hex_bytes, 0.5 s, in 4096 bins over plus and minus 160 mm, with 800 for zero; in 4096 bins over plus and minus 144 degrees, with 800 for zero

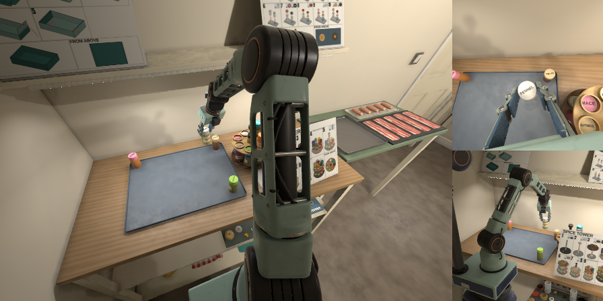R -102 502 691, -28 87 41, 83 0 56, 42. Base. Head -20 43. Camera 1577, 0 68 73, 100 0 0

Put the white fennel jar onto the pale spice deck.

763D905FA847803784C23800800800800800
